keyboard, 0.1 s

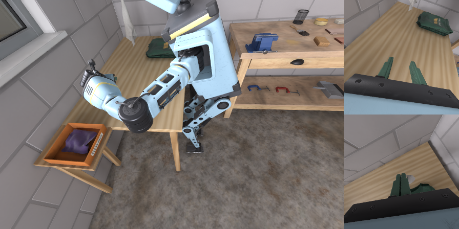R -415 211 1371, -48 86 18, 36 0 93, 2. L -391 478 676, -5 58 82, 100 0 6, 45. Base. Camera 1481, -6 77 63, 100 8 0

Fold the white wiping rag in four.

R> r1 s15 q1 x2
